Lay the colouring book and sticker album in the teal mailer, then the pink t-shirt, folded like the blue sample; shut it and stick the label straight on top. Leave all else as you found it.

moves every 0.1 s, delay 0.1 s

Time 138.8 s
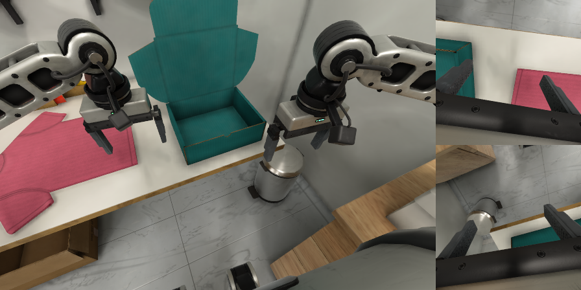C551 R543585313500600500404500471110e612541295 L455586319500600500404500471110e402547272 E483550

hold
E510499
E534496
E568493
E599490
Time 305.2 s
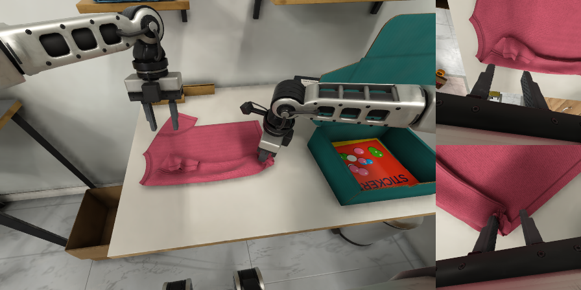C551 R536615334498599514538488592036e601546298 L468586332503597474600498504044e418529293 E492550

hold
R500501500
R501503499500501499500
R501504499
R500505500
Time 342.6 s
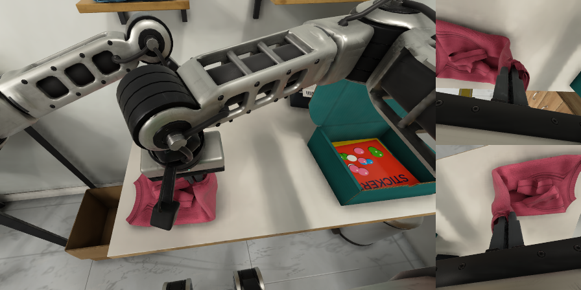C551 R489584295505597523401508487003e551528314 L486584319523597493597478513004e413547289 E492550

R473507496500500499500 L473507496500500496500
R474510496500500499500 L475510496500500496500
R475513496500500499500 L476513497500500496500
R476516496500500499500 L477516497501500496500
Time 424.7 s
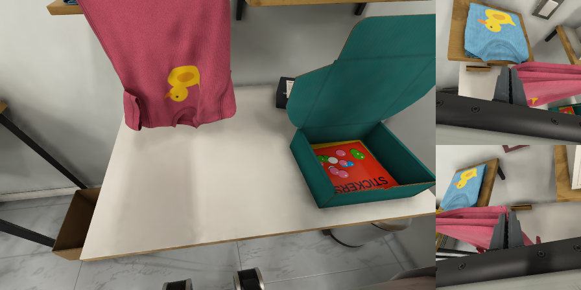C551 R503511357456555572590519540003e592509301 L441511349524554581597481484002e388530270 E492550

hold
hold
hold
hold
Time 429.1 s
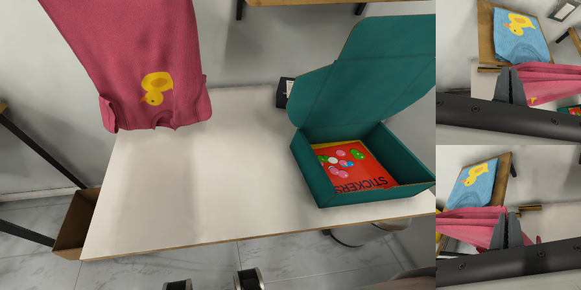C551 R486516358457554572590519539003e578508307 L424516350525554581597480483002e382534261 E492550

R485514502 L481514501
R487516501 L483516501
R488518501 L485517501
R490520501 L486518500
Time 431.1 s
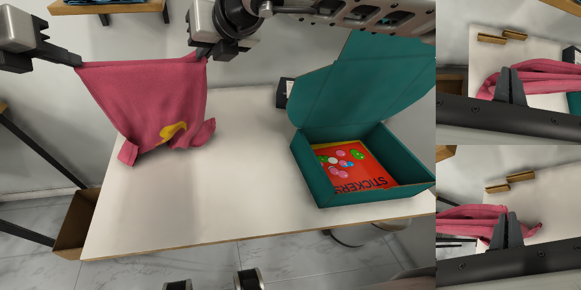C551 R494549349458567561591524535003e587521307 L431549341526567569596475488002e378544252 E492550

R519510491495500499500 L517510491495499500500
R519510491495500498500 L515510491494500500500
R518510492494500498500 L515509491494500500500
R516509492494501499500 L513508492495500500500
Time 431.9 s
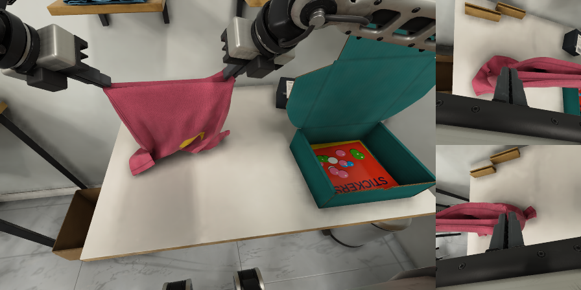C551 R508556342459576551591528531003e600524300 L445556334527576559596472491002e382546258 E492550

R507504497 L505504496498500501500
R505502498499500499500
hold
hold
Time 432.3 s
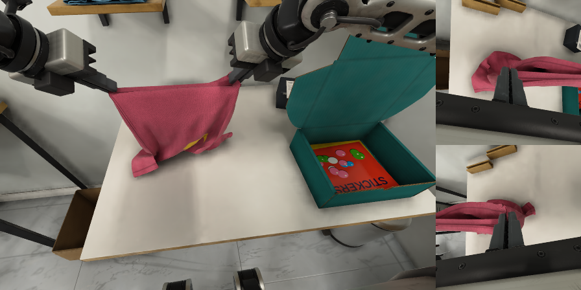C551 R510557340460577549591528530003e602525298 L448557332527578557596472492002e383546260 E492550

R501501501
Re501496499
Le499496500
hold
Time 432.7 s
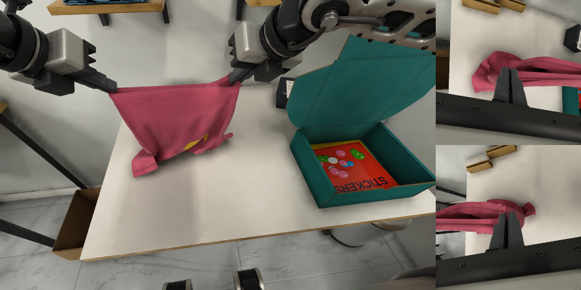C551 R510557340460577549591528530003e602524298 L448557332527578557596472492002e383546260 E492550

hold
hold
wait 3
R502503497498500499500 L499503497498499500500
R503505492496500499500 L500505492496499500500
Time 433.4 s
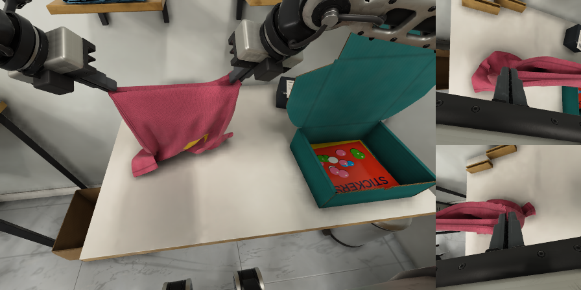C551 R510557340460578548591529530003e602524298 L448557332527578556596472493002e382545259 E492550

R503507488495500499500 L501507488495500500500
R503508485494500498500 L501509485494500500500
R504510482493500498500 L502510483493500500500
R504511480492500499500 L502511480492500499500
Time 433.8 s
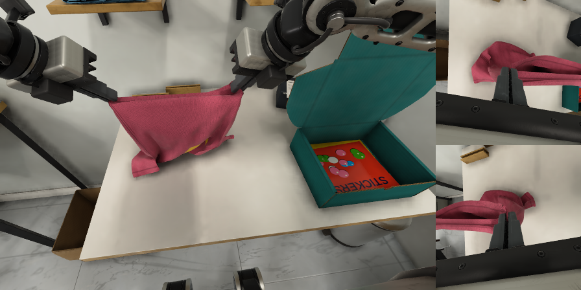C551 R511560334461582542591529528003e603524298 L449560326528582551595470495002e382545258 E492550

R504512479491500499500 L503512479491499499500
R504512479491500498500 L503512479491499500500
R504512480492500498500 L502512479491500500500
R504512479492500498500 L501512479491500499500
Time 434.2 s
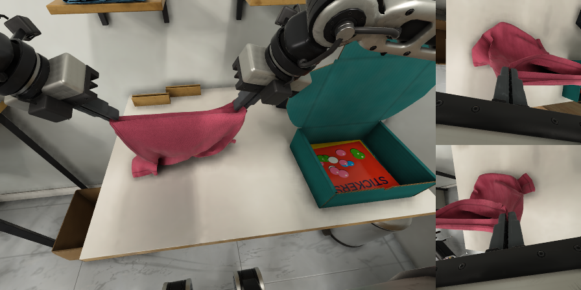C551 R512565325462587532592531524003e604525297 L451564317529587540595469499002e381545257 E492550

R504513479491500498500 L502512479491500499500
R503513479491500499500 L502512479491500500500
R503512479491500499500e503501498 L501513479491500500500
R503512479491500498500e502499499 L501513479491500499500
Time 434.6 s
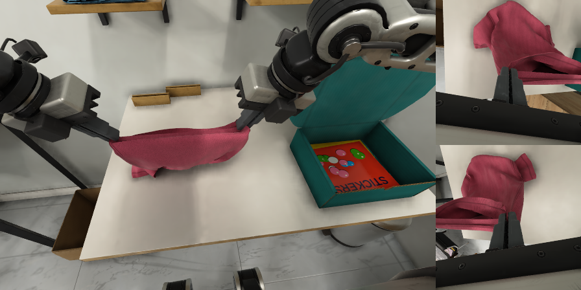C551 R514570316463591521592533520003e605527296 L452570308531591529594467503002e380546254 E492550

R503512479491500498500 L501512479491500499500
R504512480491500499500 L502512480491500500500
R504512480491500499500 L502512480491500500500
R503513479491500498500 L501512479492500499500
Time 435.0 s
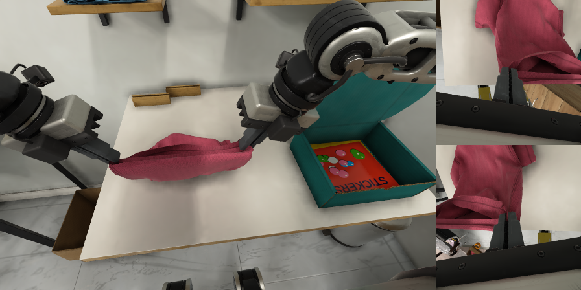C551 R515575307465593509593534516003e606528295 L453575299532593517594466507002e379547252 E492550

R503513480492500498500 L501513479492500499500
R503512480492500499500 L501512481491500500500
R503511482492500499500 L501511483492500500500
R503510484493500499500 L501510484493500500500
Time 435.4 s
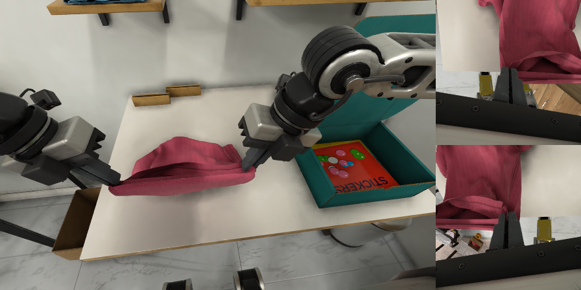C551 R516580298466594498593534512003e606531295 L454580290534594506593466511002e378548249 E492550

R502508487494500499500 L501508487494500500500
R502506491496500499500 L500506491496500500500
R501503495 L499503496498500500500
R501501498 L499501499
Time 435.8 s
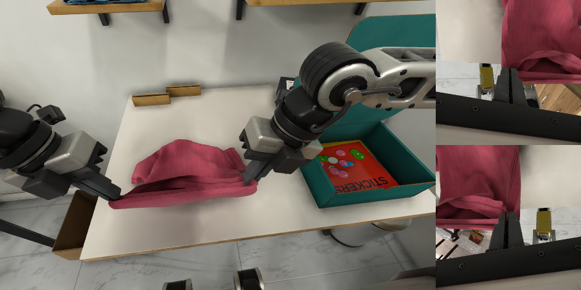C551 R517583293467594491594534509003e607533295 L455583285535594499593466514002e378549247 E492550

hold
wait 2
R501502498498499499500 L499501497498500500500
R501503495496499499500 L500502495497500500500
R501503492495500499500 L500504492495500500500
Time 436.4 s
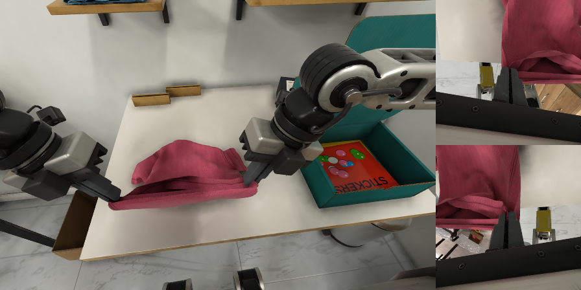C551 R517583293467594490594534510003e607533295 L455583285535594498593466514002e378549247 E492550

R502504490494500499500 L501505490494500500500
R502505488493500499500 L501505488493500500500
R502506487492500499500 L501506486492500500500
R502507486492500498500 L501507486492500499500
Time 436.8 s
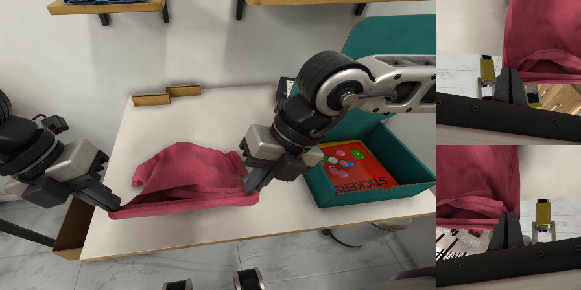C551 R517585288468593483594534507003e607534295 L455585281536593491593466517002e378550246 E492550

R502507486492500498500 L501507485492500499500
R503507485491499499500 L501507485492500500500
R503507485491499499500 L501508485492500500500
R502508485492500499500 L501508485492501499500
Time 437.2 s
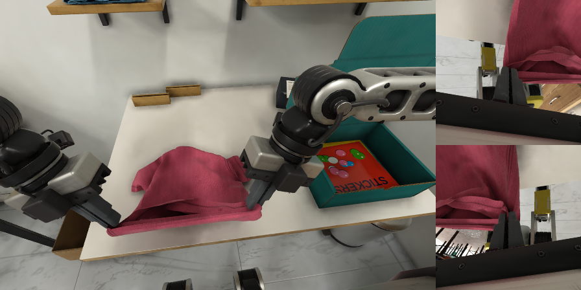C551 R518587282469591471594533503003e607537295 L456587274537591480592467521002e378551245 E492550

R502508484492500499500 L500508484492500499500
R503508484492500498500e500503500 L501509484492500500500
R503509484492500498500 L501509484492500500500
R502509484492500499500 L501509484492500500500
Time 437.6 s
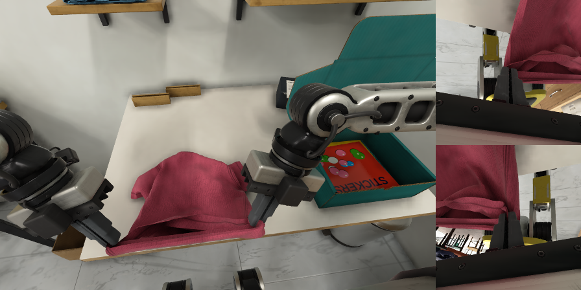C551 R519591275471587461595531499003e607539294 L457591267538587470592468525002e377552243 E492550

R503510483492499499500 L501510483492500499500
R503510482492499499500 L501510483492500499500
R503510483492500499500 L501510483492500500500
R503510484492500499500 L501510485493501500500
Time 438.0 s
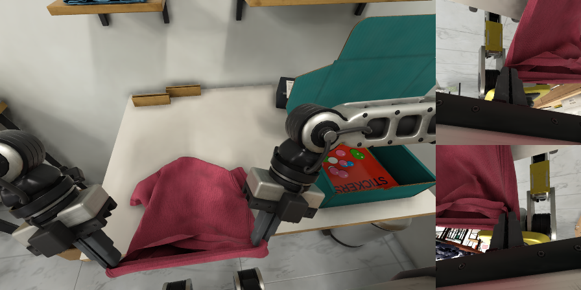C551 R520595268472583451595530496003e607542294 L458595260540582460591470528002e377554241 E492550

R502509485493500499500 L501509487493501500500
R502507488495500499500 L500508489494500500500
R502506492496500499500 L500506492496500500500
R501503496 L499503495
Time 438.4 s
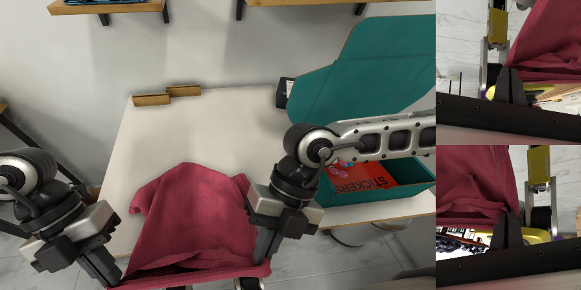C551 R520599262473578443596528493003e607546293 L459599254540578452591472531002e378555239 E492550

R501501498
L499501500
hold
hold
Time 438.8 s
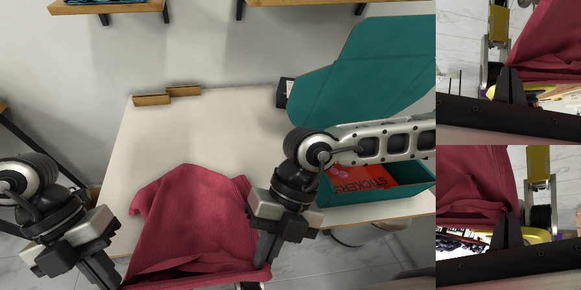C551 R521599261473577442596528492003e607546293 L459599253541577451591472531002e378556239 E492550

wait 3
L501504499
L502509498500501500510
L503511498500501500507
L503511498500500500511
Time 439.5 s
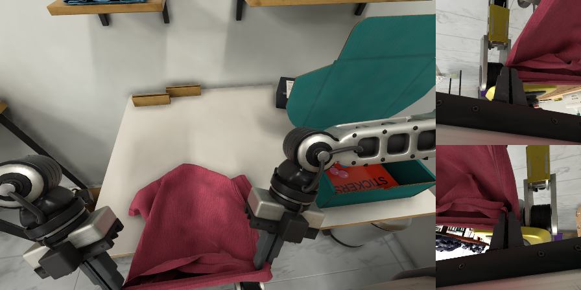C551 R521599261473577442596528492003e607546293 L459601253540577451591472531011e378557239 E492550

L501509498
L498505499500500500514
L496501500
L494497501
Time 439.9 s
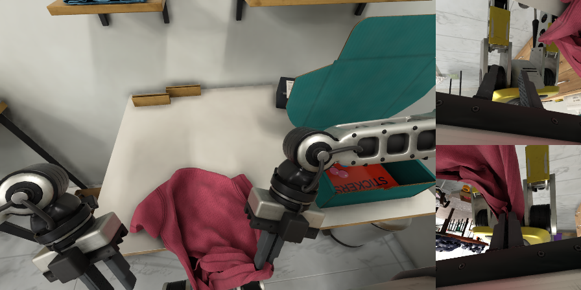C551 R521599261473577442596528492003e607546293 L460605252540577450591472531034e378558238 E492550

L491492502501500500500
L489488503502500500500
L490489503503500501500
L491491504503501501500
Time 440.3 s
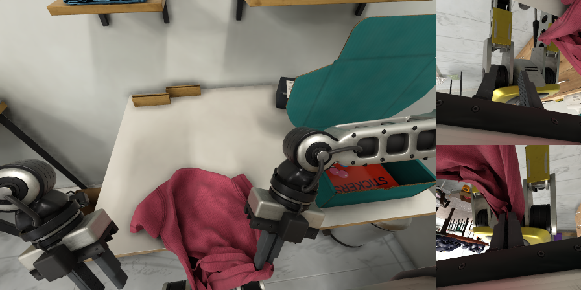C551 R521599261473577442596528492003e607546293 L456602253541578452591472531034e376554236 E492550

L488489507504501502500
L486488511505501502500
L488491514507501503500
L491495517508501504500
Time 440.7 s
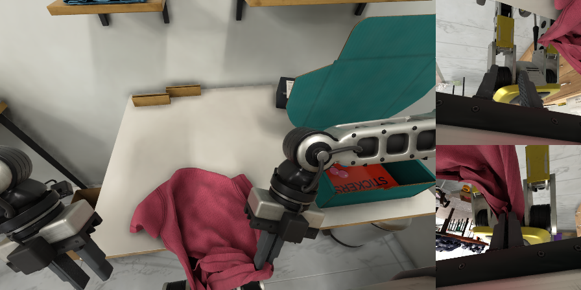C551 R521599261473577442596528492003e607547293 L451597256538582456592472528034e375549234 E492550

L494499520508501504500
L497501522508501504497
L498502522508501504497
L499502522509501504500
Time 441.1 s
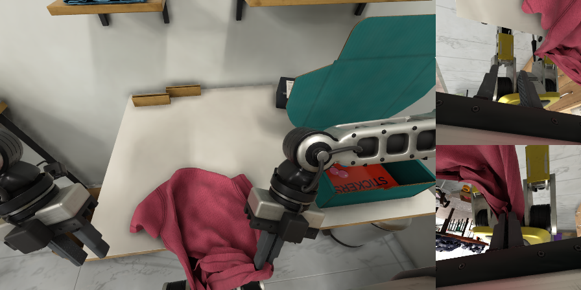C551 R521599261473577442596528492003e607547293 L448596264532589466594475523031e375549236 E492550

L499502523509501505500
L499503523509501505500
L500503523509501504500
L500504523508501504500e504502513
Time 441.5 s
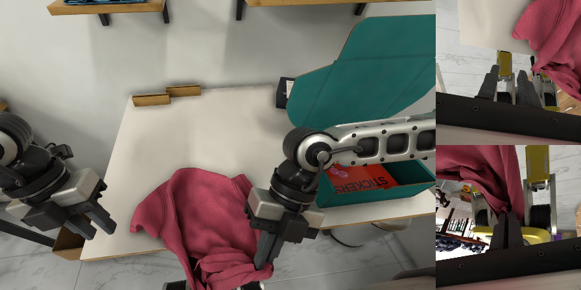C551 R521599261473577442596528492003e607546293 L447597275525594478596479518031e377552242 E492550

L500507524508501504500
L501510524508501504500
L502513520507501504500
L502515517505500504500
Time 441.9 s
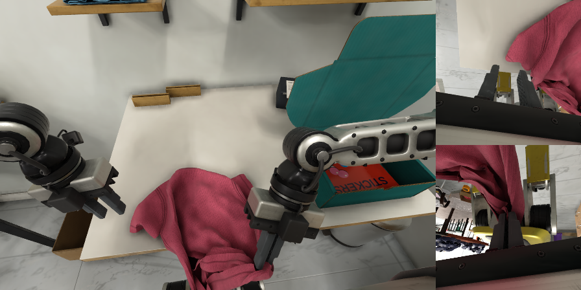C551 R521599261473577442596528492003e607546293 L448600285519598490597483514031e380554248 E492550

L502514513504500503500
L502511509503500502500
hold
L500501501501500500500
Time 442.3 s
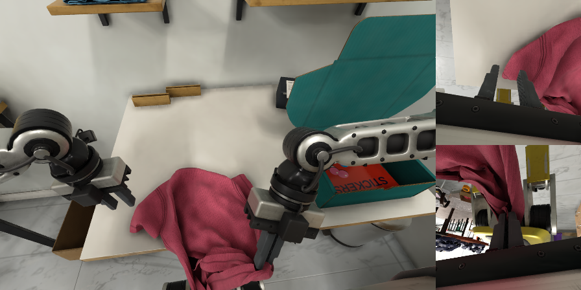C551 R521599261473577442596528492003e607546293 L448606291514599496598486513031e382557251 E492550

hold
hold
L501501497500501500500
L503502494500502500500
